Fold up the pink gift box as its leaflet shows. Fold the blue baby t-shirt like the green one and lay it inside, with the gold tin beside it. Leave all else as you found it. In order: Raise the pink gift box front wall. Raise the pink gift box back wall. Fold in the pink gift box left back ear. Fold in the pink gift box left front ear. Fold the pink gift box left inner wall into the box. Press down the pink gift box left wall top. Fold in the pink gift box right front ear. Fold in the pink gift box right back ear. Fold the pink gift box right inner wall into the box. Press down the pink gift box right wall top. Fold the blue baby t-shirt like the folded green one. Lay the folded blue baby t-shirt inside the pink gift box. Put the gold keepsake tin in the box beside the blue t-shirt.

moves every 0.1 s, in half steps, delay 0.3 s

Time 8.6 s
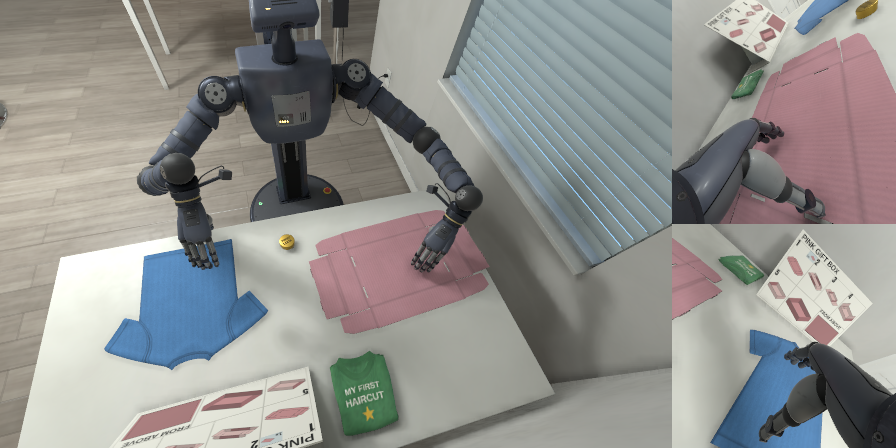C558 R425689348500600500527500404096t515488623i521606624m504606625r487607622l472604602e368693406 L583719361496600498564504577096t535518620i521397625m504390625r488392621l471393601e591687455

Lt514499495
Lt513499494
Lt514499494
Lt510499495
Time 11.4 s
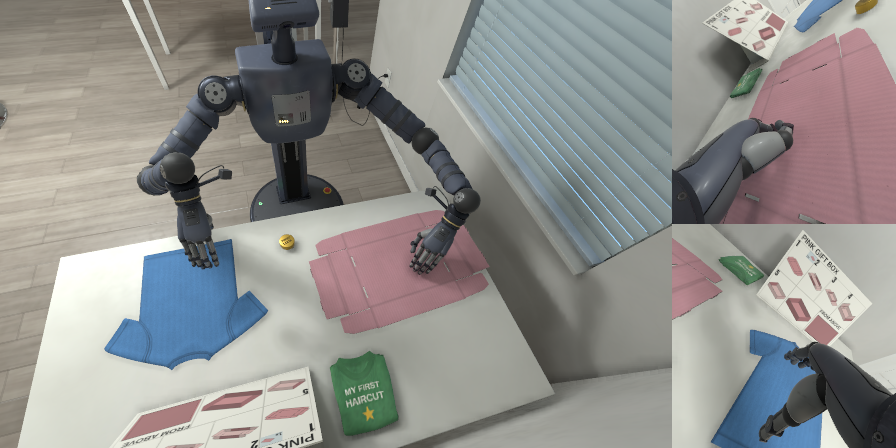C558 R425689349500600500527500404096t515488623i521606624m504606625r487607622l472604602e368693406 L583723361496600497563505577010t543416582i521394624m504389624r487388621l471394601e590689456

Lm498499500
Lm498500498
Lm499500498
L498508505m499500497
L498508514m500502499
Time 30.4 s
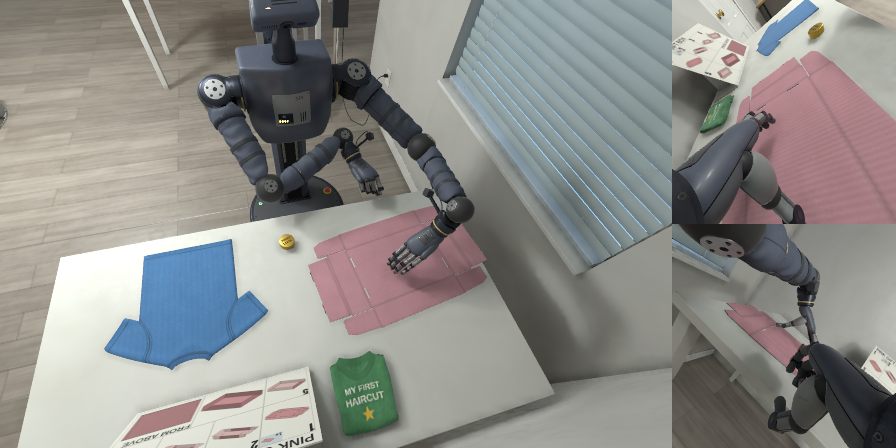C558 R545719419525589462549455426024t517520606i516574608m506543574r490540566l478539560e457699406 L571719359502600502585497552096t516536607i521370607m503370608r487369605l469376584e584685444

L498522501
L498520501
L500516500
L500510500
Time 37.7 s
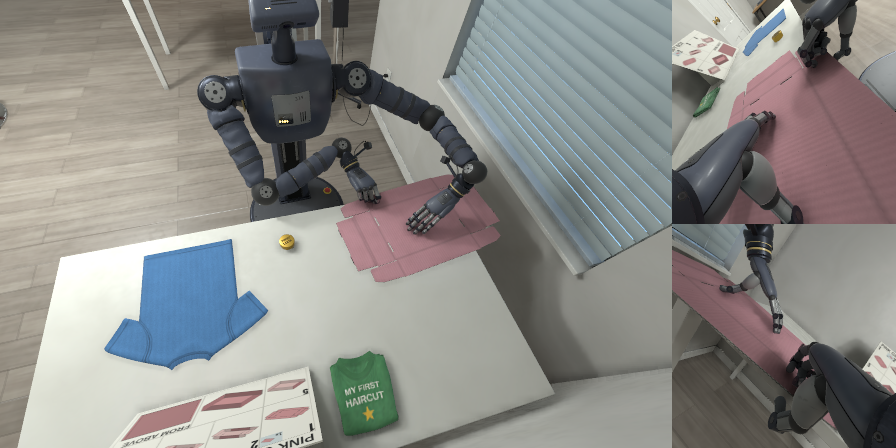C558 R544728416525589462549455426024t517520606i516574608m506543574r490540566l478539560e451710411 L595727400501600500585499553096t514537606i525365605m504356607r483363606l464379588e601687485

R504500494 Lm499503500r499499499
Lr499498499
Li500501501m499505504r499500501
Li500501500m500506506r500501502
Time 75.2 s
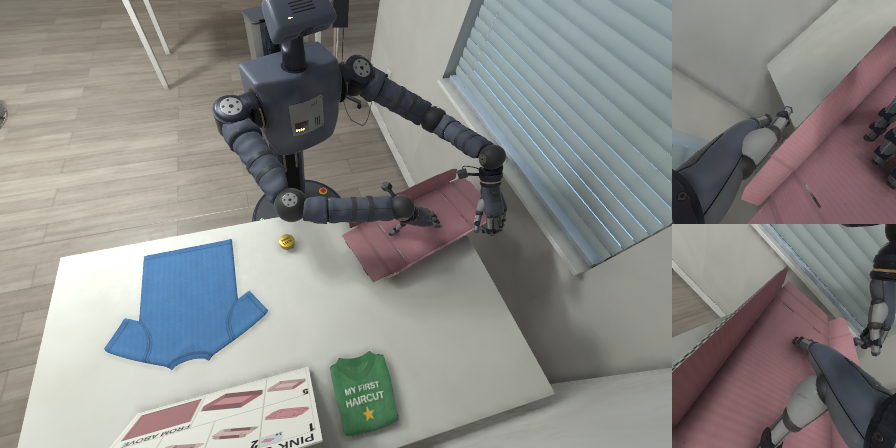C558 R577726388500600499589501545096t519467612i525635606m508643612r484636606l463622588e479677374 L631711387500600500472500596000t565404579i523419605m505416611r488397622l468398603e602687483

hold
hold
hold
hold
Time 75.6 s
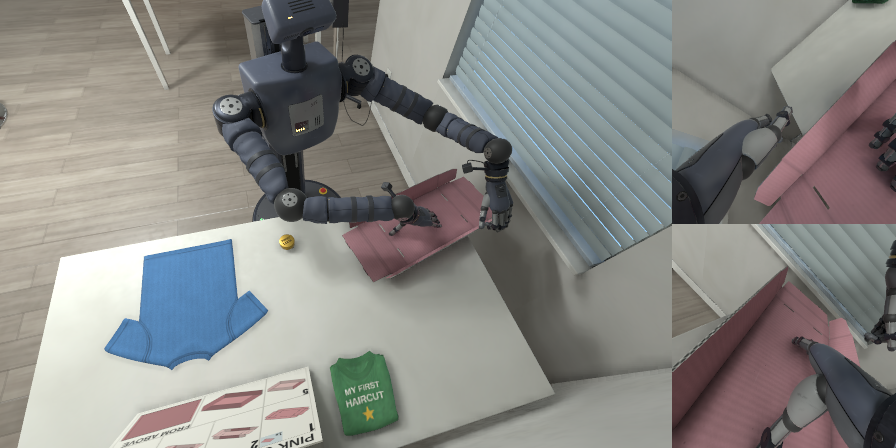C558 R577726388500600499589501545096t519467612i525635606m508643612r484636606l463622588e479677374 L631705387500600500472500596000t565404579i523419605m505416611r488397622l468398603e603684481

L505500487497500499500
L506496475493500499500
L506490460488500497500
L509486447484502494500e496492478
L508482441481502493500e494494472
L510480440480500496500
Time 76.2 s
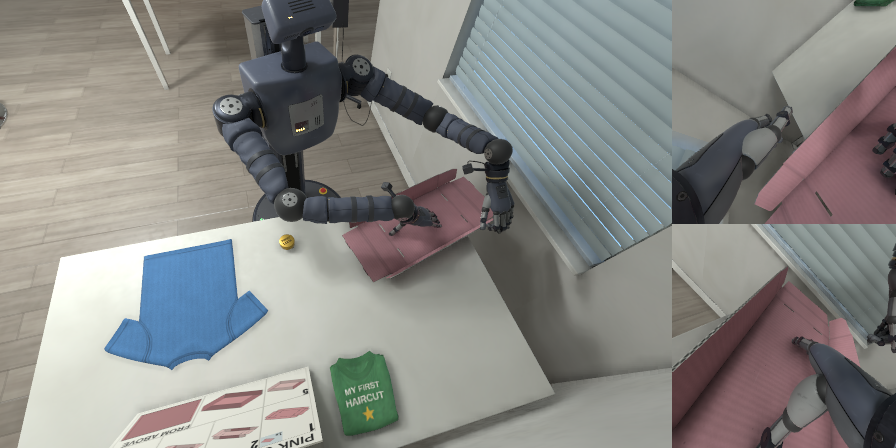C558 R577726388500600499589501545096t519467612i525635606m508643612r484636606l463622588e479677374 L631704384501600498472503596000t565404579i523419605m505416611r488397622l468398603e603684479

L507482439480500496500
L508484441482500495500
L508488455487502495500
L507494468489500496500
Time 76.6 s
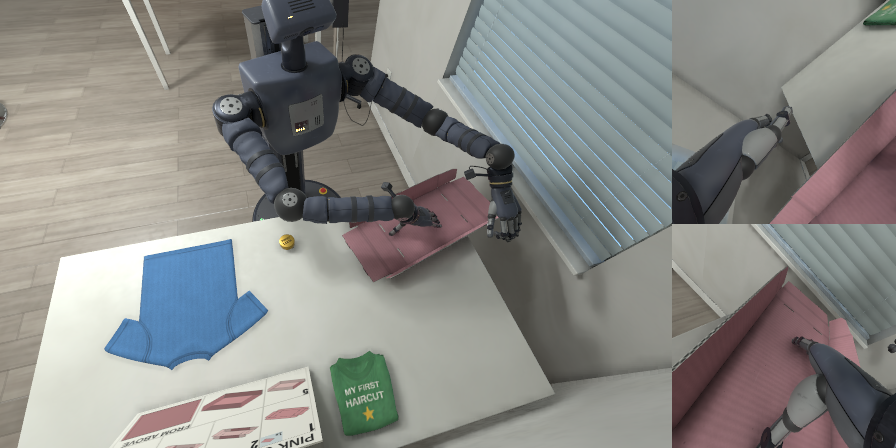C558 R577726388500600499589501545096t519467612i525635606m508643612r484636606l463622588e479677374 L633700373504599485473516595000t565404579i523419605m505416611r488397622l468398603e601683473

L505500482495500498500
hold
hold
hold
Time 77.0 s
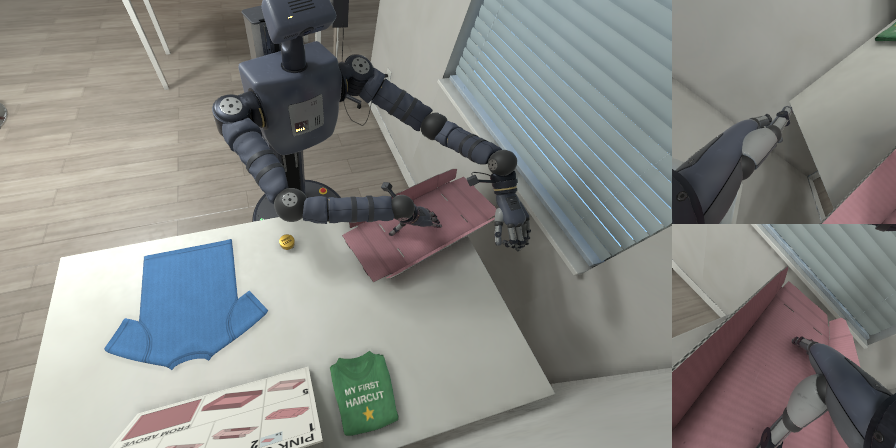C558 R577726388499600499589501545096t519467612i525635606m508643612r484636606l463622588e479677374 L633696363507596474474527593000t565404579i523419605m505416611r488397622l468398603e599683468

L504504498
Lt499501501
Lt510511506i500494504m500497501r500499499
Lt518543522i500479508m500487503r500494497l500498499
Lt504578534i499466506m500472502r500487494l501491494
Lt467601529i498462499m500463498r500477487l502485489
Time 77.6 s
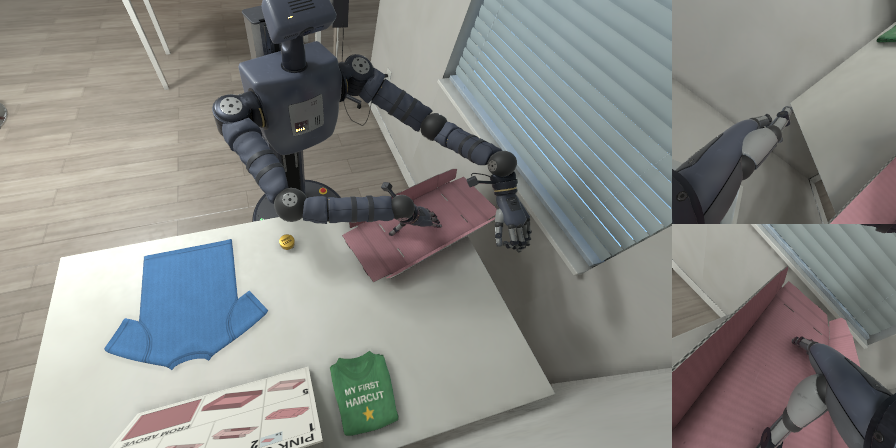C558 R577726388500600499589501545096t519467612i525635606m508643612r484636606l463622588e479677374 L633696362508596473475528593000t564405580i523419605m505416611r488397622l468398603e599683467

Lt440590509r500482489l502483486
Li499486495m500481494
Lt470529488i500494497m500491496r500493494l500493493
Lt491512492l500495495
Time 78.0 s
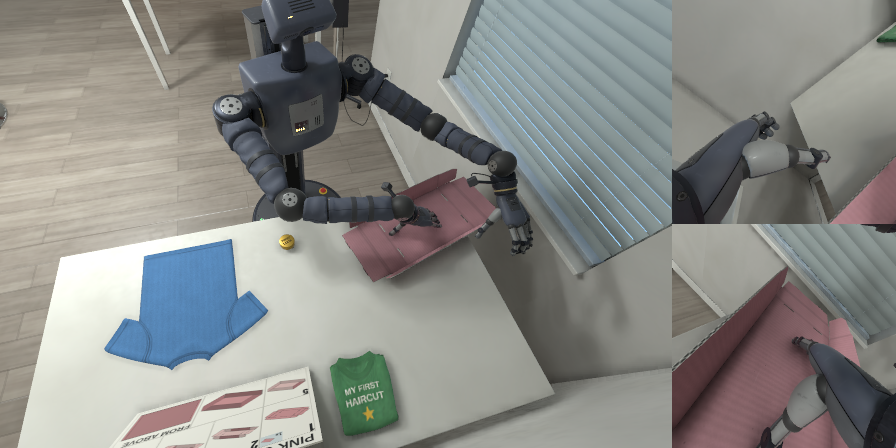C558 R577726388500600499589501545096t519467612i525635606m508643612r484636606l463622588e479677374 L633696362508596473475528593073t571476615i522385612m504389614r488384616l469389598e599683467

Lt494506495
Lt509500502i504501503m500505507r497503505l492499499
Lt498496505m500505507l493502502
Lt498496505i503500502m500505507r497502504l495502502
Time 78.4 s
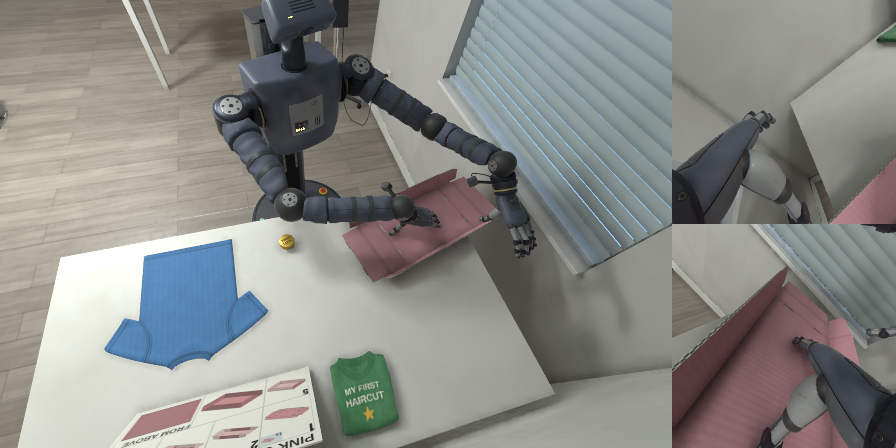C558 R577726388500600499589501545096t519467612i525635606m508643612r484636606l463622588e479677374 L634696362508596473475528593096t519536609i521371607m504370608r488370605l470377586e599683467

Lt494498502i501496498m500502504r499497500
Li500495497m500499503r499495498
Li500495497m500497501r499495497
Li500496497m500496500r499495497
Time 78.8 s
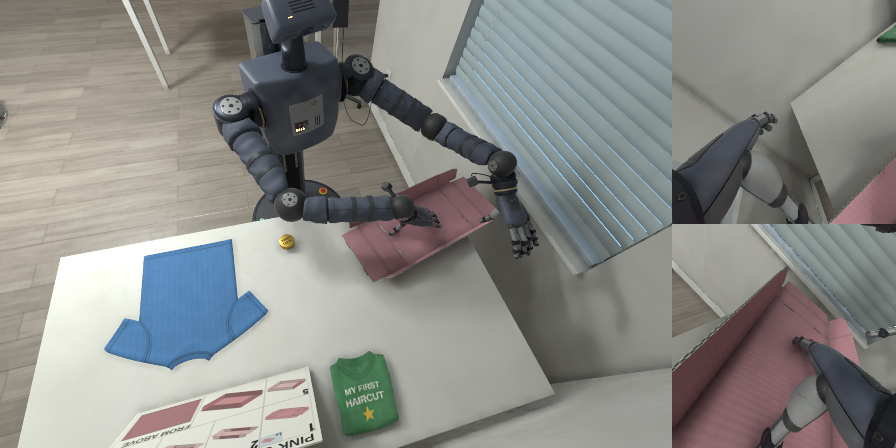C558 R577726388500600499589501545096t519467612i525635606m508643612r484636606l463622588e479677374 L634696362508596473475528593096t519531614i525371610m504375615r485373610l463378587e599683467

Li500497497m500495499r500495497
Lm500495498r500496498
Lm500495498r500497498
Lm500495499
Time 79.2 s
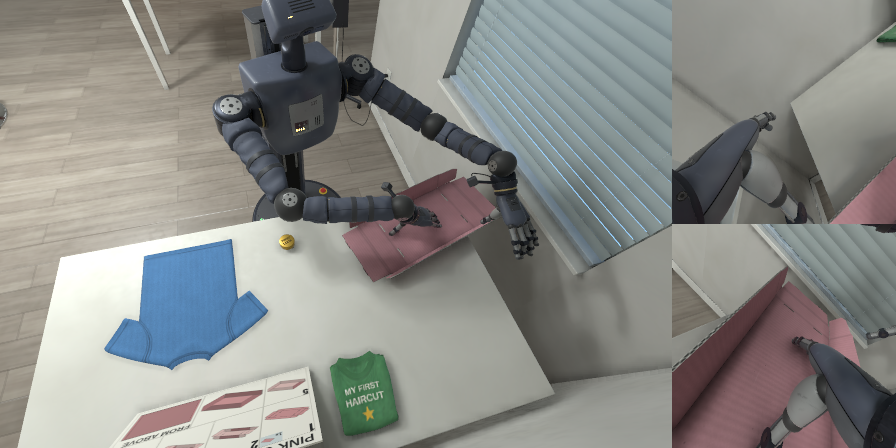C558 R577726388500600499589501545096t519467612i525635606m508643612r484636606l463622588e479677374 L634696362508596473475528593096t518527617i525365605m504371617r483365606l463378587e599683467

Lm500496499
Lm500496498
R496526495 Lm500495497
R496520495
R496516495 Lm500496498
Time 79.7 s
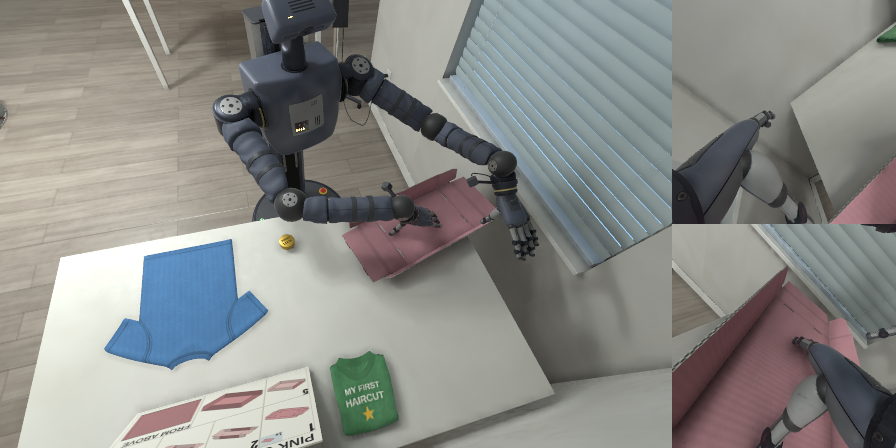C558 R577726388500600499589501545096t519467612i525635606m508643612r484636606l463622588e479677374 L634696362508596473475528593096t518527616i525363604m504364615r483361604l463378587e599683467

R496514495t493503502m494499500 Lm500497498
R496512497t488504501m491498500
Rt488504501m489498500
R495512494t490504501m490495502 Lm500499500
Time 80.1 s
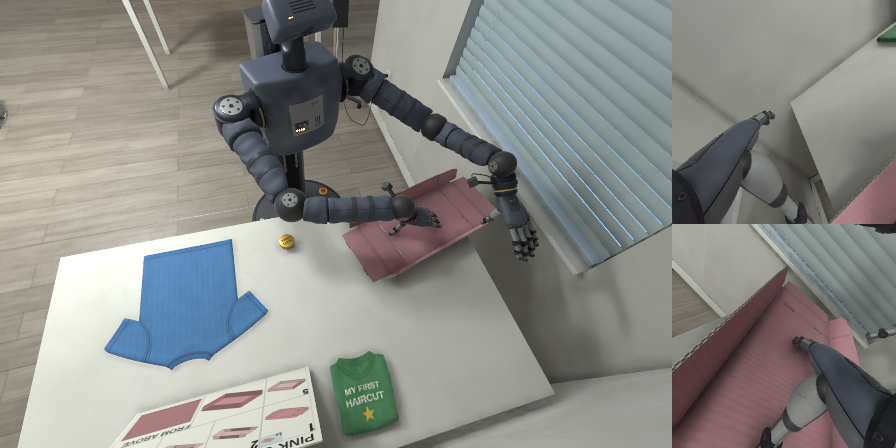C558 R577725388499600499589501545096t519467613i525635606m508644611r484636606l463622588e479677374 L634697362507596474475527593096t518528616i525363604m504358611r483361604l463378587e599683467

R489512492t498502502m496494505
R482512484m502492508
R472512482501498502500
R465514477t501497499m511497503
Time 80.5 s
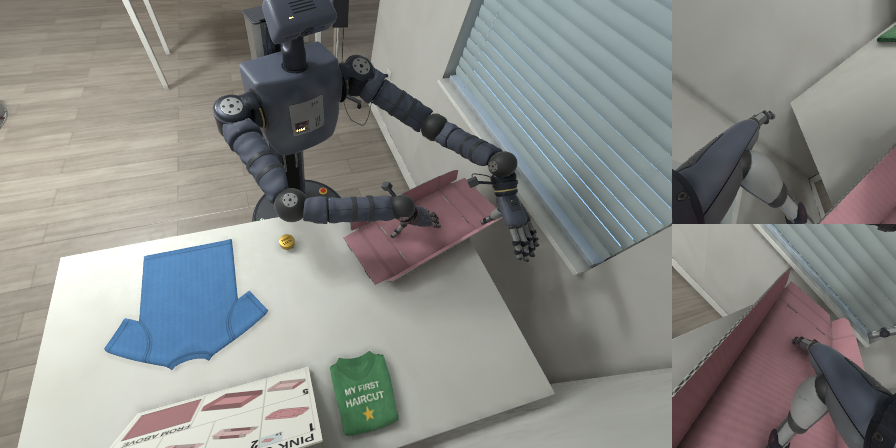C558 R577726388498600499589503545096t507470613i525635606m497644609r484636606l463622588e479677374 L634697362507596474474527593096t518528616i525363604m504356610r483361604l463378587e599683467

R463516478501498502500t500497498m513495504
R461514478501498502500m513493504
R461514478503496501500t501495497m510492505
R461512478t501498499m503491506
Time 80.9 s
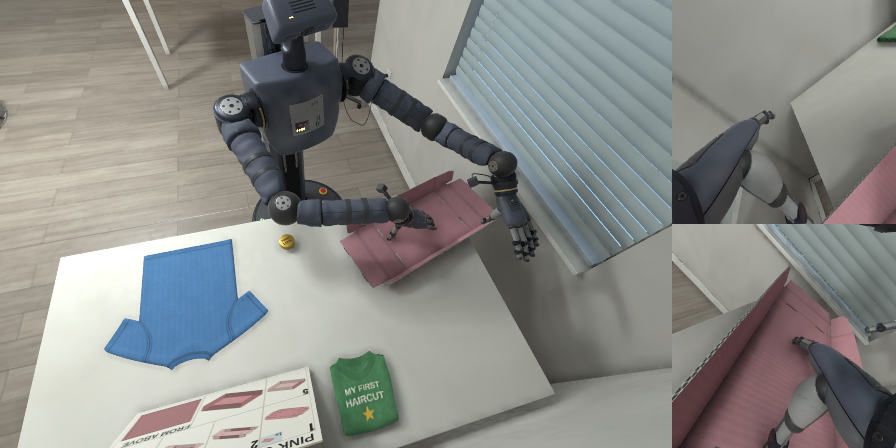C558 R572725385497600498589503545096t508474616i525635606m503644611r484636606l463622588e475677371 L634697362507596474474528593096t518528616i525363604m504356610r483361604l463378587e599683467

R461510478t499500500m494490507
R464510479499498503500
R464512479499496503500
R463512478
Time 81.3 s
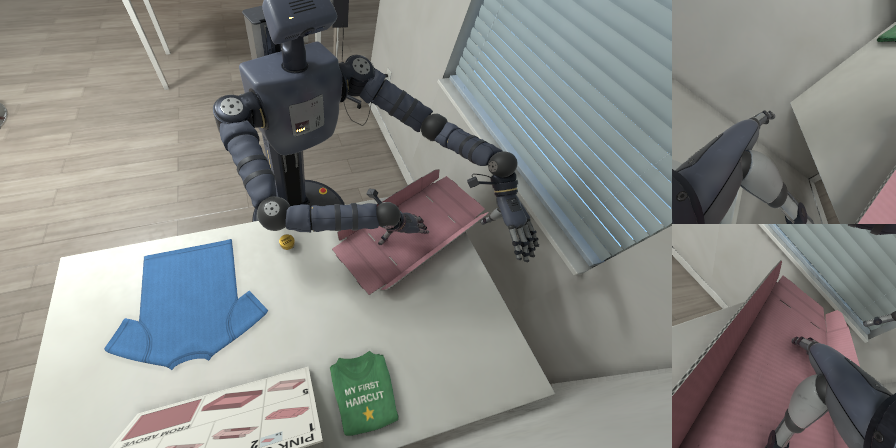C558 R564725381498600499588502547096t507470614i525635606m513643611r484636606l463622588e467678367 L634697362507596474474527593096t517528616i525363604m504356610r483361604l463378587e599683467

R463512478502498504500
R467512480
R474512486499498503500
R482512491
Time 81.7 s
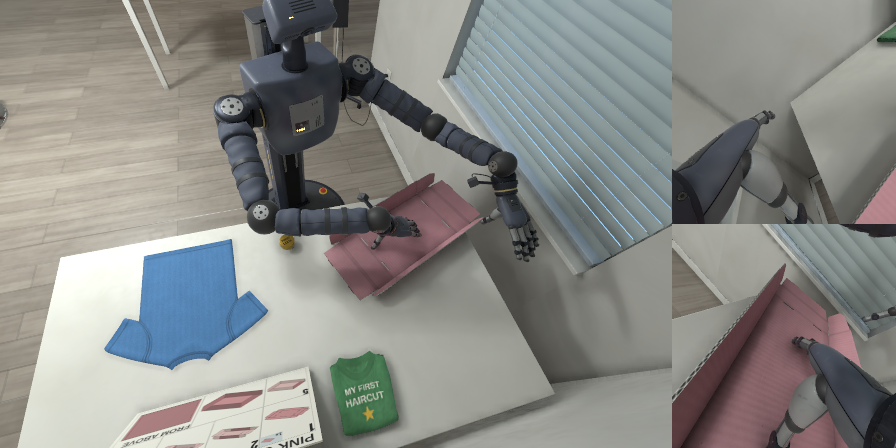C558 R558725378498600498587502549096t506471614i525635606m507642611r484636606l463622588e461679365 L634697362507596474474527593096t517528616i525363604m504356610r483361604l463378587e599683467

hold
hold
hold
hold
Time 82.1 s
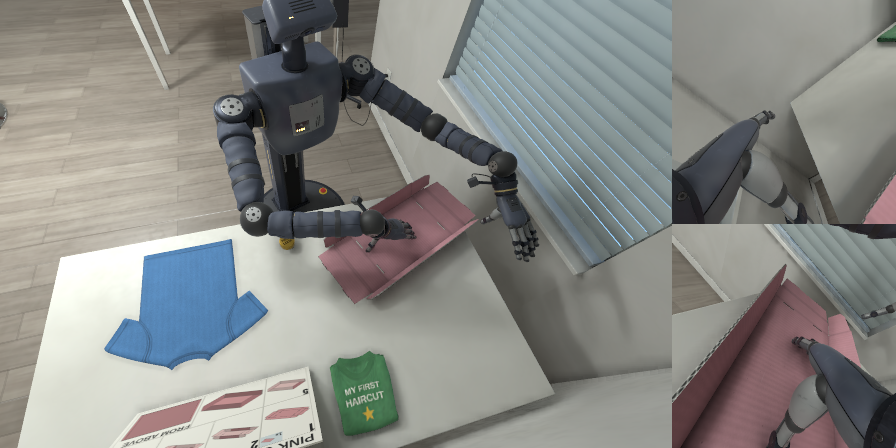C558 R554725375499600498587502550096t506471614i525635606m506642611r484636606l463622588e456679363 L634697362507596474474527593096t517528616i525363604m504356610r483361604l463378587e599683467

R495516498
R495520498
R495522498
R496524497t501500500m497500501
R496524495m495499502
R496526495t502500500m494496504
Rt501501501m494495505
Rt498502501m494494506
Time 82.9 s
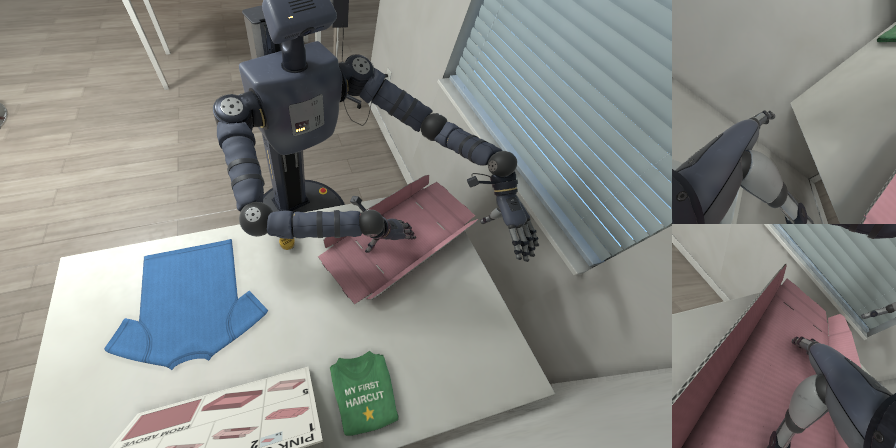C558 R553726375499600498587502550096t505470613i525635606m506643610r484636606l463622588e456680363 L634696362507596473475528593096t517529616i525363604m504356610r483361604l463378587e599683467

Rt494504501m495493506
R497526495501502506500
hold
L503506496
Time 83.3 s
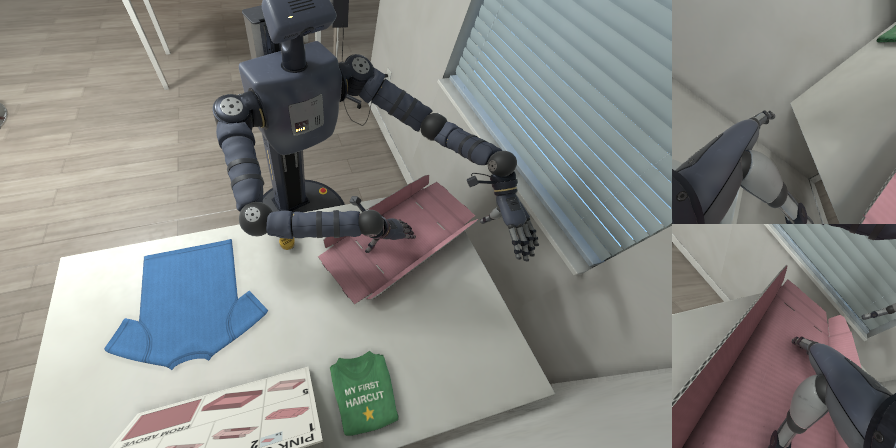C558 R553725376500600498586501550096t504470613i525635606m503644612r484636606l463622588e456680363 L633696362508596473475528593096t517529616i525363604m504356610r483361604l463378587e599683467

L504514500
L504526505497498499500
L504540509496498500500
L504552509496498500500
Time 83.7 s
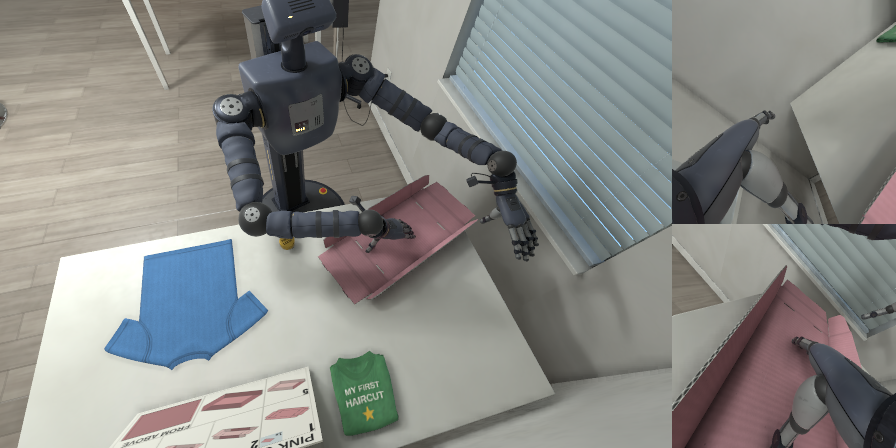C558 R553725376500600498587501550096t503471613i525635606m503643612r484636606l463622588e455680363 L633696362508596473475528593096t517529616i525363604m504356610r483361604l463378587e599683467

L505556506
L504556503
L503550501500500500500
L502544499
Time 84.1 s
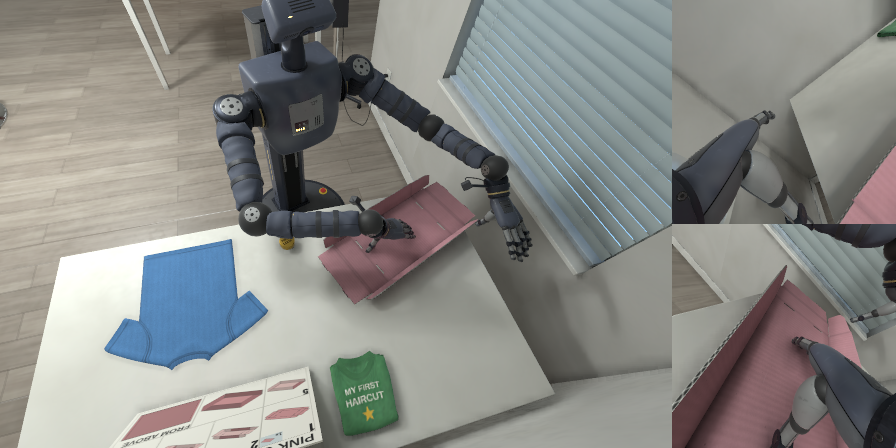C558 R553725376500600498587501550096t502471613i525635606m503643612r484636606l463622588e455680363 L634705365509595471473531591096t517529616i525363604m504356610r483361604l463378587e598688472

L499528507
L495514518
L490502527
L486498531t500503498
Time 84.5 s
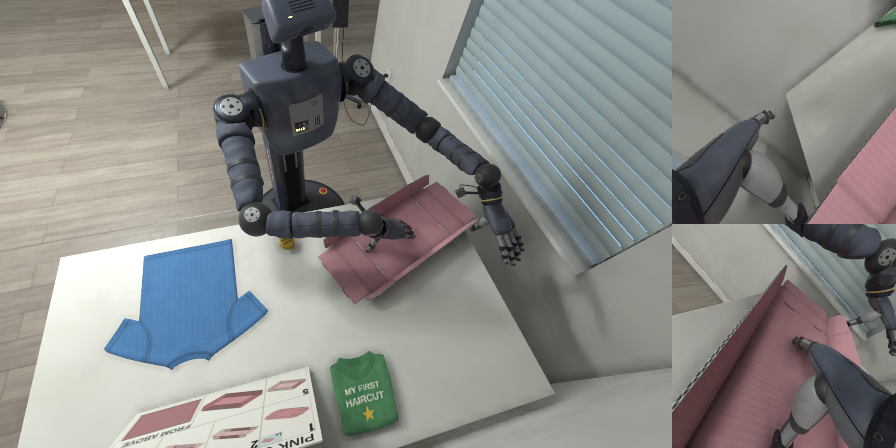C558 R553725376500600498587501550096t502471613i525635606m503643612r484636606l463622588e455680363 L634714366509595470473531591096t517529616i525363604m504356610r483361604l463378587e597693474

L480494529t500504497
L476492524
L471490518t501503498
L469492514t499501499e506498526
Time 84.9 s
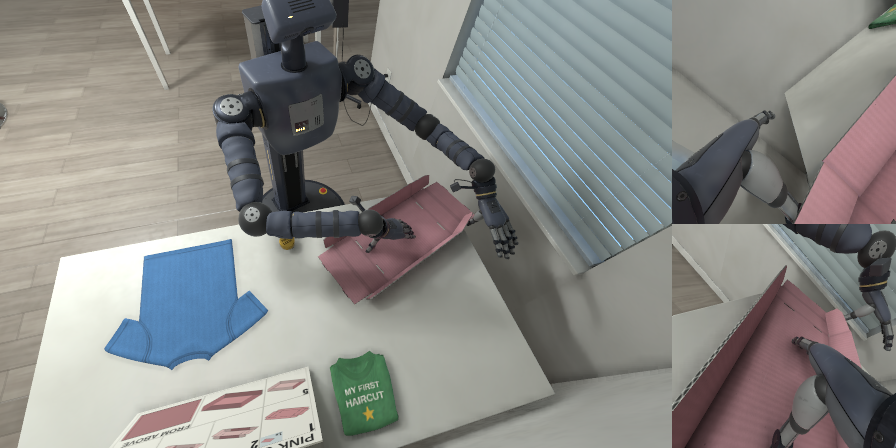C558 R553725376500600498587501550096t502471613i525635606m503643612r484636606l463622588e455680363 L631713372509595470474531591096t517530615i525363604m504356610r483361604l463378587e598695481

L467494509t496499500
L466496503t494498501
L465496496t493496501
L464496493t494497501
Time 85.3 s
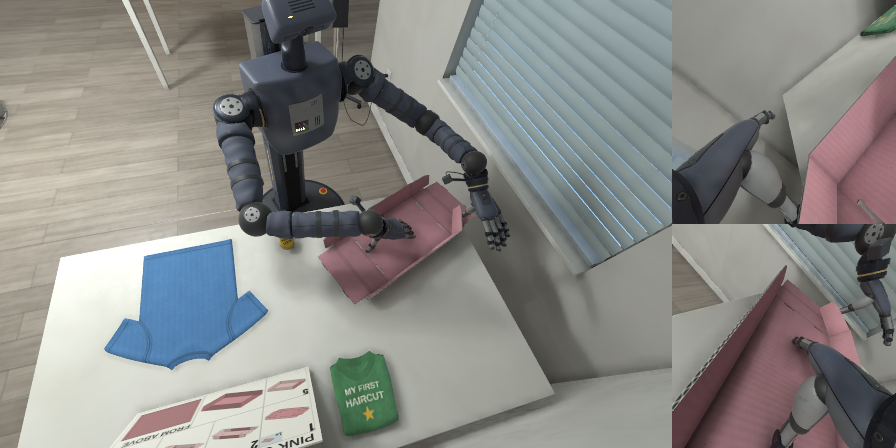C558 R553725376500600498587501550096t502471613i525635606m503643612r484636606l463622588e455680363 L625711376509595470474531591096t517532613i525363604m504356610r483361604l463378587e600695487

L464498488t495497500
L466500483t501500500
L468502478
L470502474t505502500
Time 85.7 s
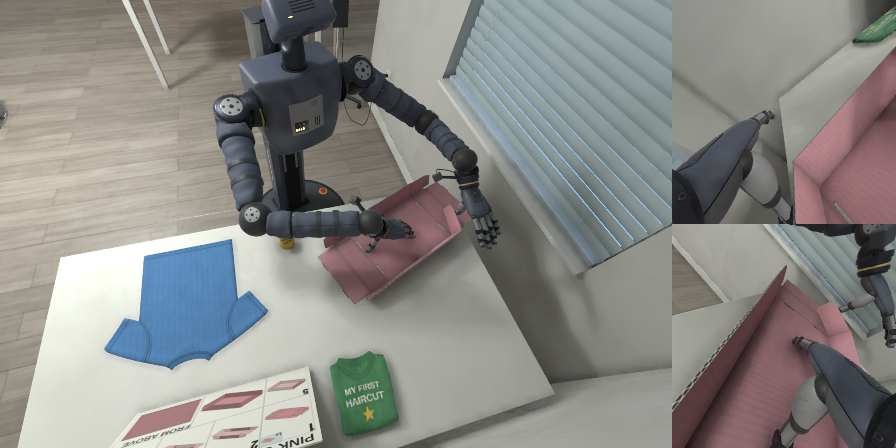C558 R553725376500600498587501550096t502471613i525635606m503643612r484636606l463622588e455680363 L617709377509595470474531591096t508529614i525363604m504356610r483361604l463378587e599696489

L473504471t504502500
L479506468t502501500
L485508472t499500500
L493508479t497498500
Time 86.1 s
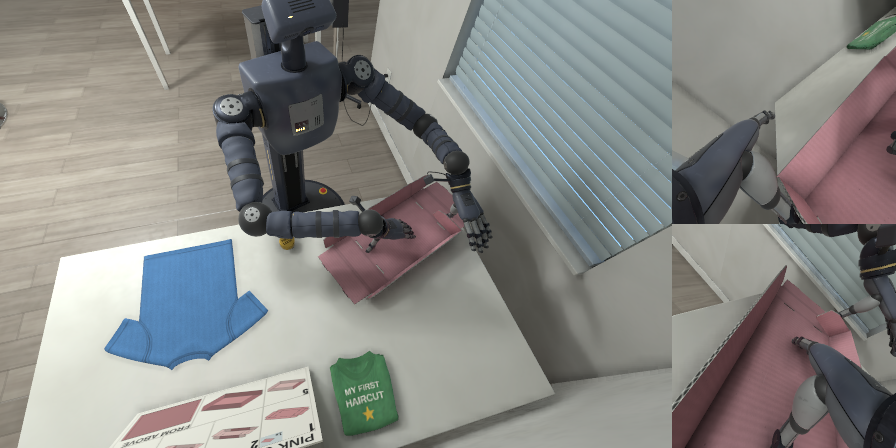C558 R553725376500600498587501550096t502471613i525635606m503643612r484636606l463622588e455680363 L609708373509595470474531591096t508528614i525363604m504356610r483361604l463378587e598697485

L499506487t498499500
Lt500499500
Lt503501500
hold
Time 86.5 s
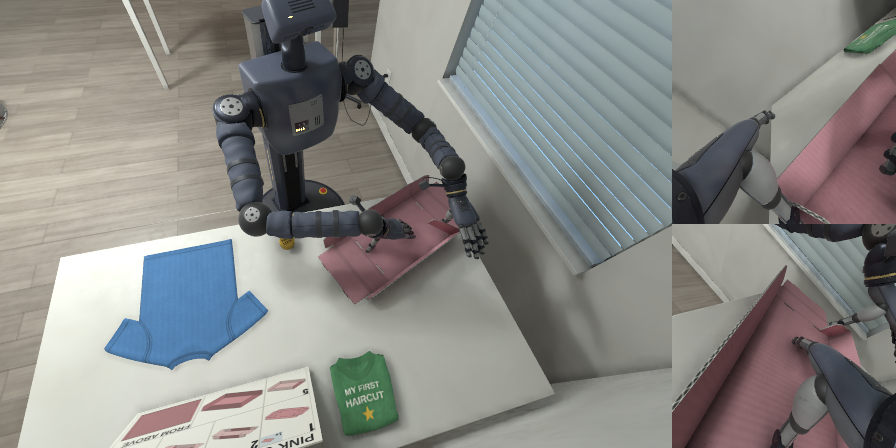C558 R553725376500600498587501550096t502471613i525635606m503643612r484636606l463622588e455680363 L605709368509595470474531591096t507529614i525363604m504356610r483361604l463378587e596698480

Lt503502500
Lt501500500
L503506496t498499500
L505506496t496497500
Lt500498501
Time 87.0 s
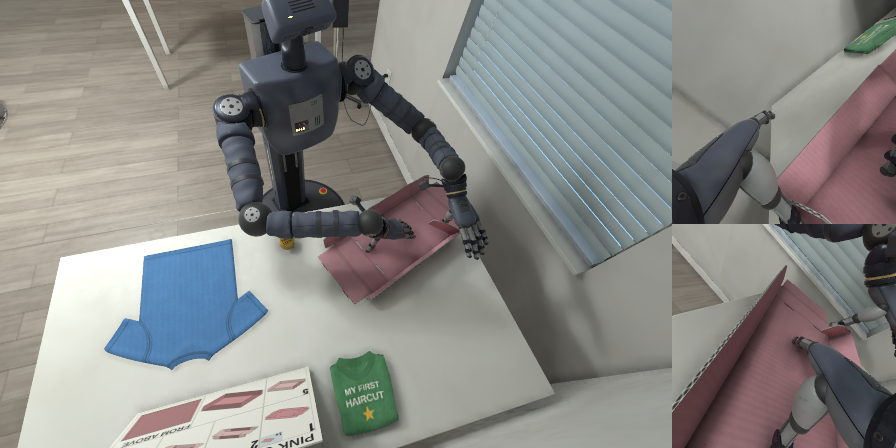C558 R553725376500600498587501550096t502471613i525635606m503643612r484636606l463622588e455680363 L605709368509595470474531591096t509530614i525363604m504356610r483361604l463378587e596698479

Lt504501501
Lt506502500
Lt501501500
Lt495499499
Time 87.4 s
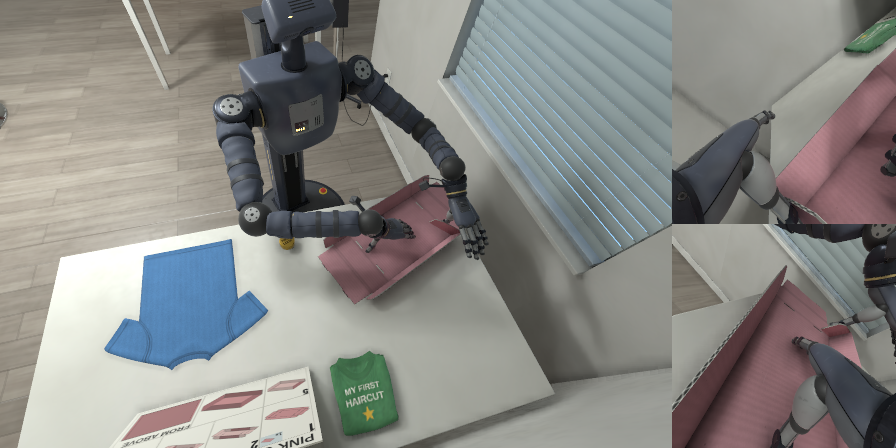C558 R553725376500600498587501550096t502471613i525635606m503643612r484636606l463622588e455680363 L605709368509595470474531591096t507529614i525363604m504356610r483361604l463378587e596698479

Lt496498500
Lt497498500
Lt502501500
Lt504502500
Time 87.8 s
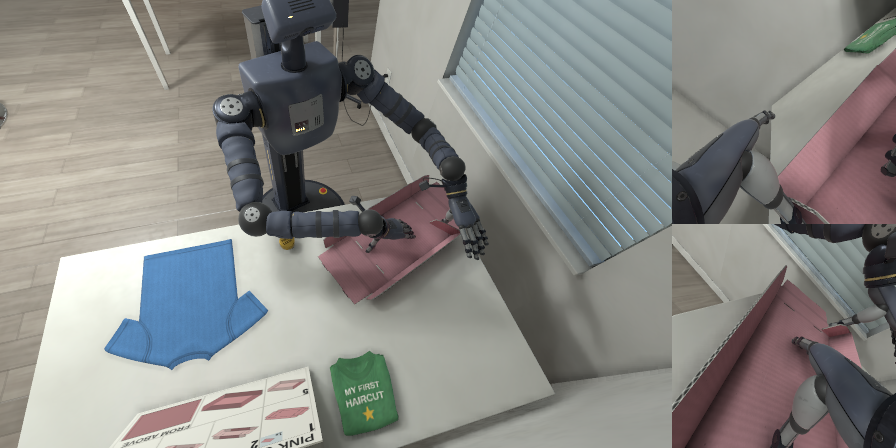C558 R553725376500600498587501550096t502471613i525635606m503643612r484636606l463622588e455680363 L605709368509595470474531591096t509529614i525363604m504356610r483361604l463378587e596698479

hold
L505502502t499500500
L510498507t496498500
L516488515
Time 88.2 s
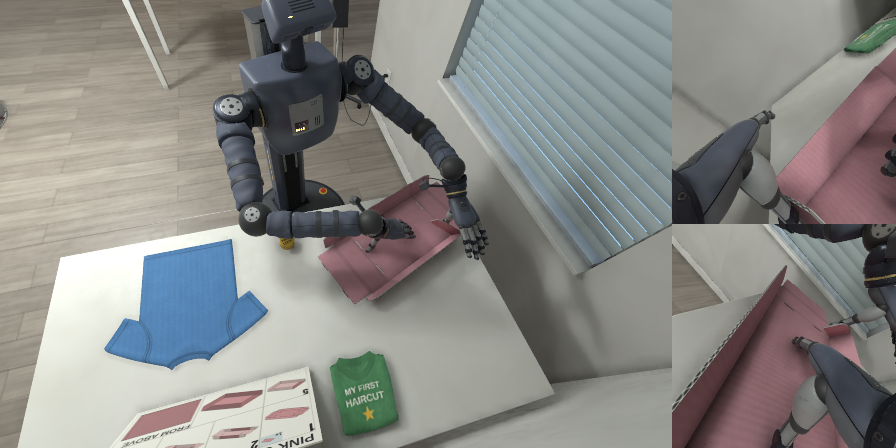C558 R553725376500600498587501550096t502471613i525635606m503643612r484636606l463622588e455680363 L605709368509595470474531591096t508529614i525363604m504356610r483361604l463378587e596698479

L520480519t499499500
L526466519t506502500
L530456517t509504499
L523458516500500500500t509503499
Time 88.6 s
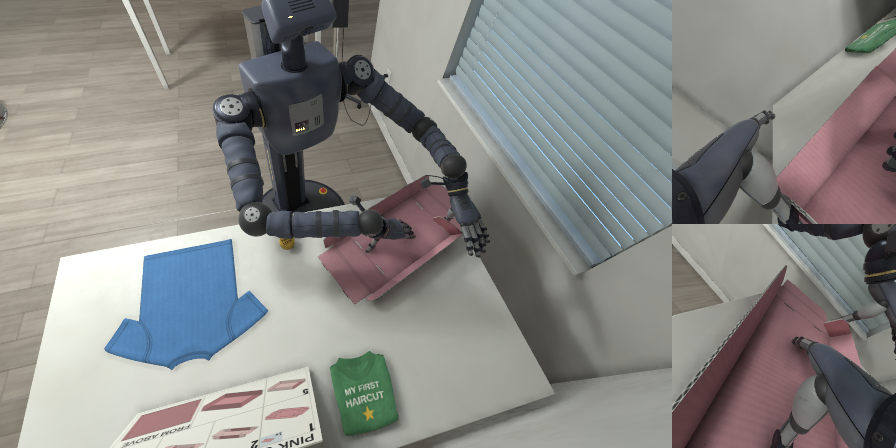C558 R553725376500600498587501550096t502471613i525635606m503643612r484636606l463622588e455680363 L607707370509595470474531591096t506528614i525363604m504356610r483361604l463378587e597698481

L511468519498502501500t505502500
L496480533496504500500
L481492553497506499500
L469496572496506500500
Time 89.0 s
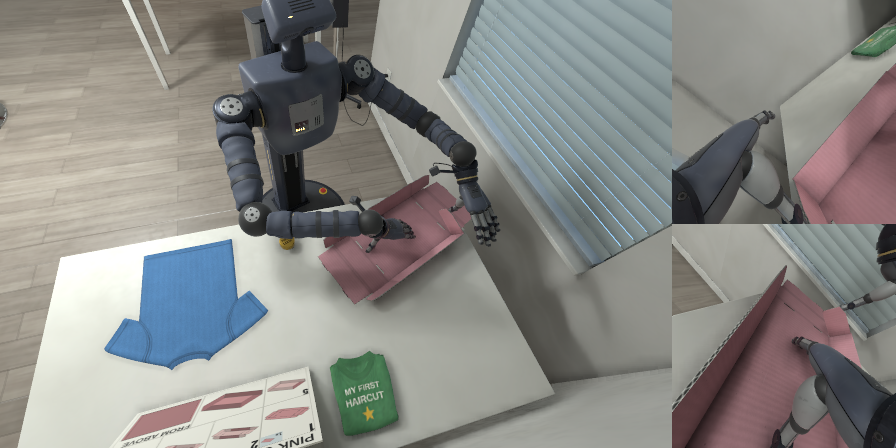C558 R553725376500600498587501550096t502471613i525635606m503643612r484636606l463622588e455680363 L611698375509595470474531591096t514531614i525363604m504356610r483361604l463378587e600693484

L463498581496506500500t500505497
L462500584496508500500e504478604
L463502581496508500500
L464504579
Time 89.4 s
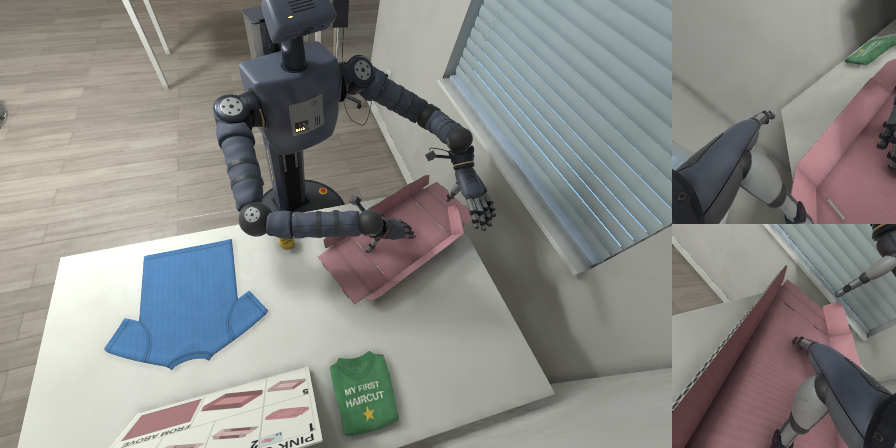C558 R553725376500600498587501550096t502471613i525635606m503643612r484636606l463622588e455680363 L607694386509594466477535591096t517526617i525363604m504356610r483361604l463378587e602693496

L467510575
L469514572
L470518565
L477520546
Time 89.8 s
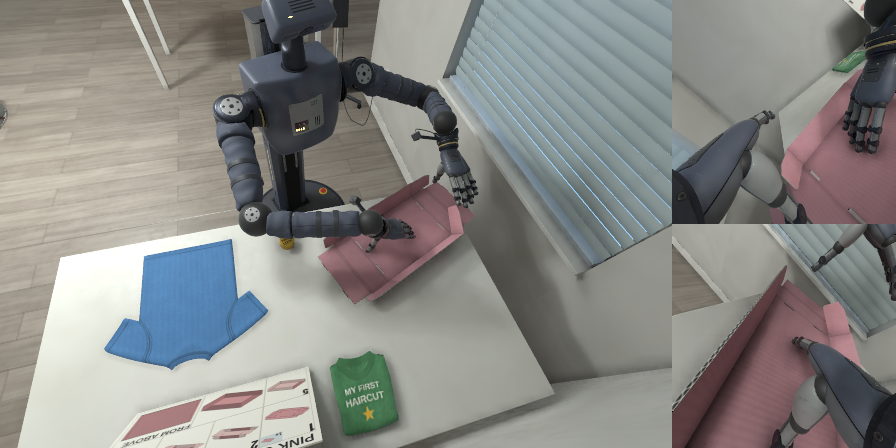C558 R553725376500600498587501550096t502471613i525635606m503643612r484636606l463622588e455680363 L600694402508592463481538591096t517529615i525363604m504356610r483361604l463378587e602687518

L486526526
L496538511
L503550501
L505558497
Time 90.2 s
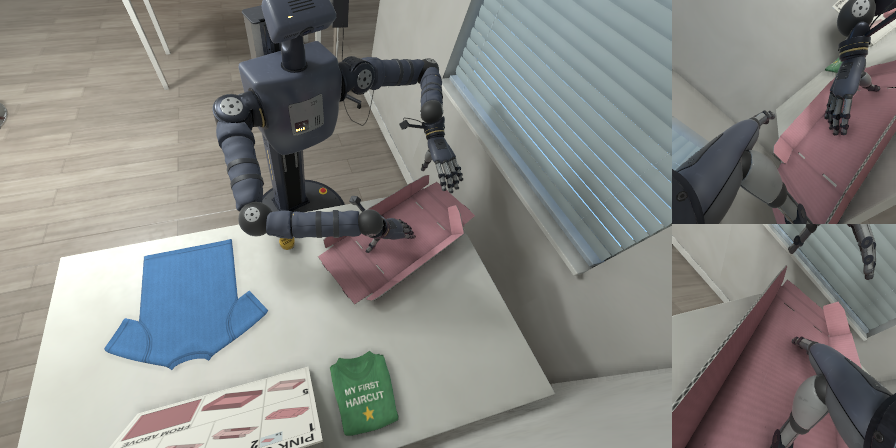C558 R553725376500600498587501550096t502471613i525635606m503643612r484636606l463622588e455680363 L593696417508592463482538591096t517530615i525363604m504356610r483361604l463378587e600671536

L506558495
L507546492
L513532490
L525518482
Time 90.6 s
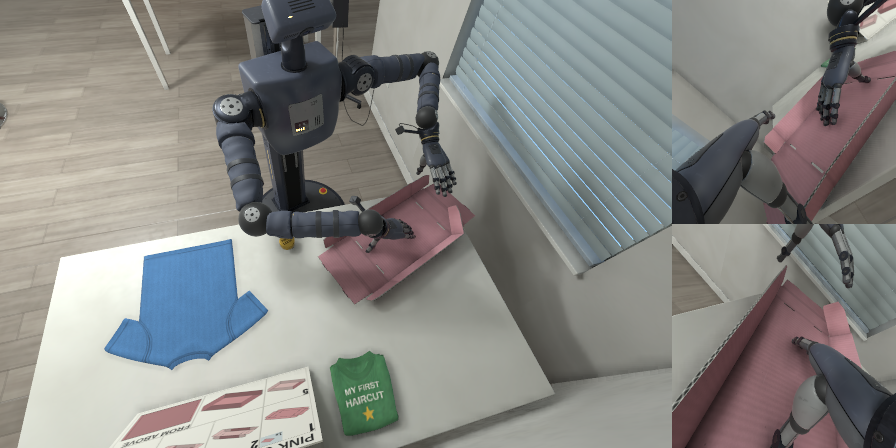C558 R553725376500600498587501550096t502471613i525635606m502644612r484636606l463622588e455680363 L591706420508593463482538591096t517530615i525363604m504356610r483361604l463378587e599669539

L536508472
L535500466t500503498
L529496462
L521492459t500503498
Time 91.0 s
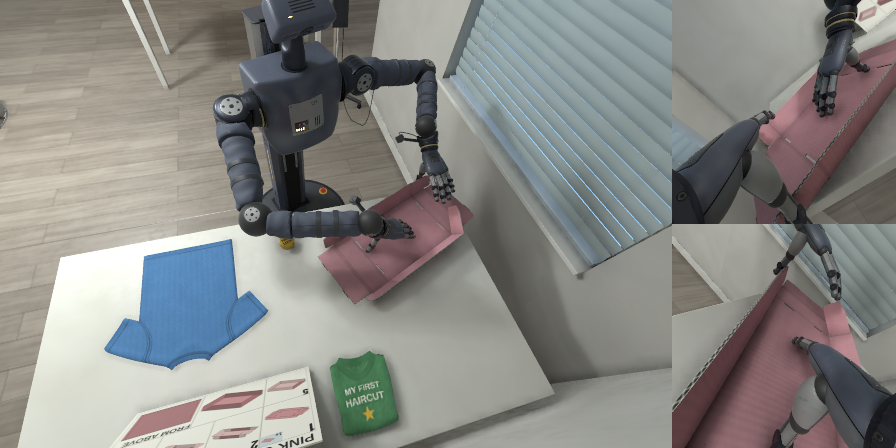C558 R553725376500600498587501550096t502471613i525635606m502644612r484636606l463622588e455680363 L594713418507593463482538591096t517530615i525363604m504356610r483361604l463378587e598676538

L515490457t500502498
L508490456
L503492454t500501499
L497494455t497498501
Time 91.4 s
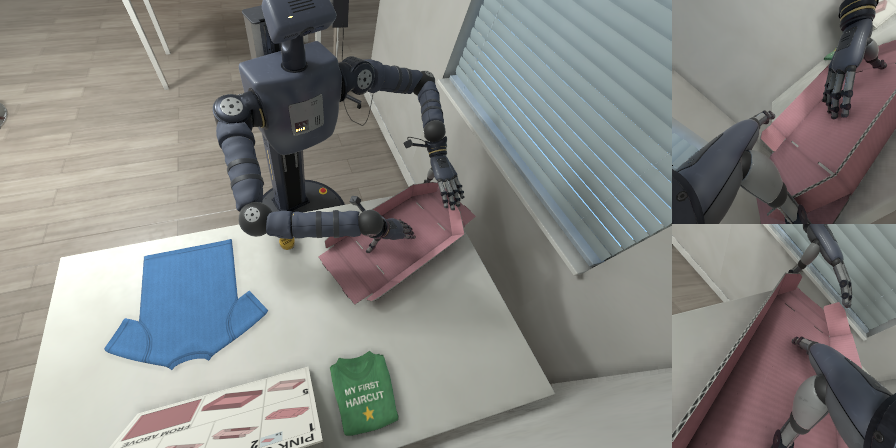C558 R553726376500600498587501550096t501471612i525635606m501644612r484636606l463622588e455680363 L599711411507593463481538591096t517532614i525363604m504356610r483361604l463378587e599684530

L490496456t492495502
L485498458t491495502
L480500463t496497502
L476500467t501500501
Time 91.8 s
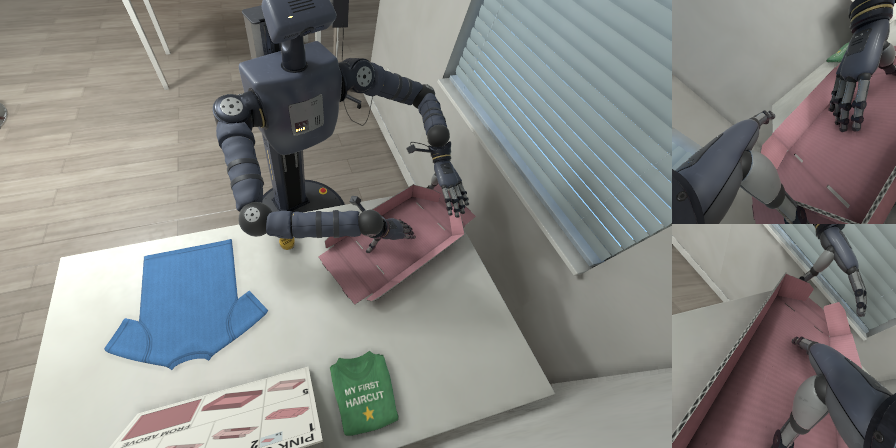C558 R553726376500600498587501550096t501471612i525635606m501644612r484636606l463622588e455680363 L600709404507593463482538591096t517534612i525363604m504356610r483361604l463378587e600692520

L470502470t502500500
L468504473t497498500
L467506480t495497500
L474506486t500499501
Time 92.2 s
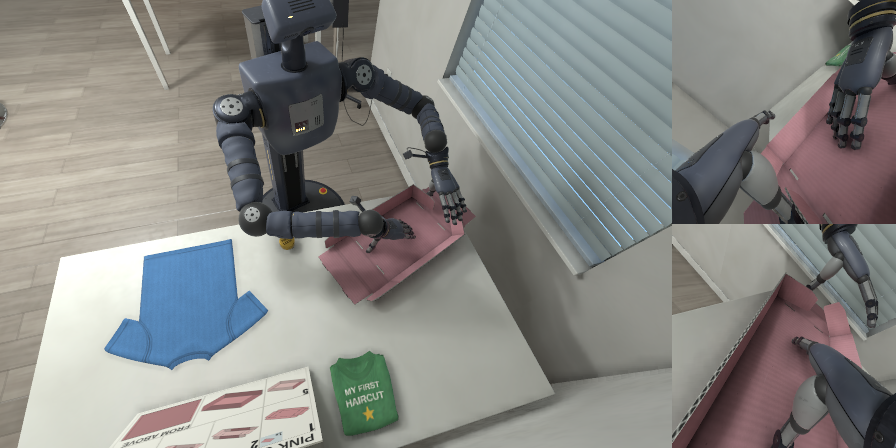C558 R553726376500600498587501550096t501471612i525635606m501644612r484636606l463622588e455680363 L595708395507593463482538591096t509529614i525363604m504356610r483361604l463378587e599697511

L482506491t505502500
L492504493t505502500
Lt499500500
hold
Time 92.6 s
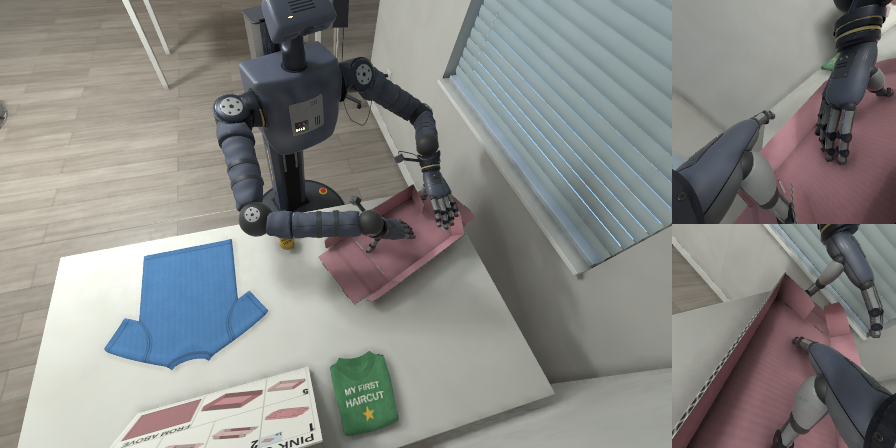C558 R553726376500600498587501550096t501471612i525635606m501644612r484636606l463622588e456680363 L588708392507593463482538591096t506528614i525363604m504356610r483361604l463378587e597701505

hold
Lt499499500
Lt499499500
Lt500499500
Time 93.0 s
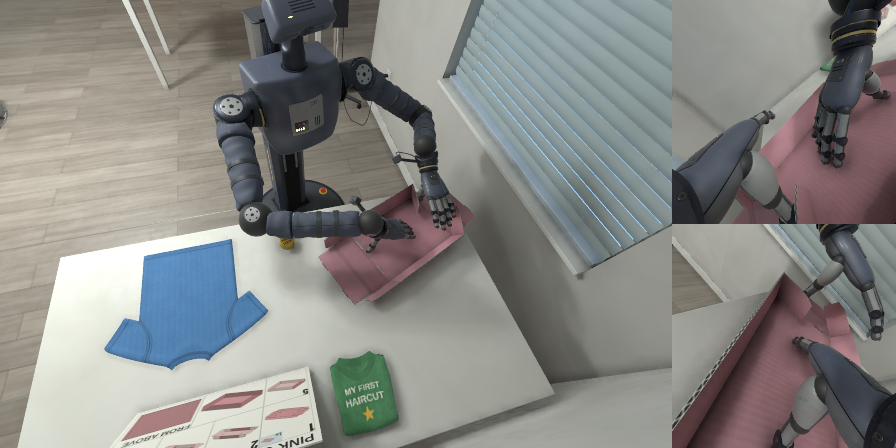C558 R553726376500600498587501550096t501471612i525635606m501644612r484636606l463622588e456680363 L586708391507593463482538591096t508529614i525363604m504356610r483361604l463378587e597702504

Lt503501500
Lt504502500
L505504496t504502500
L512504497t499500500
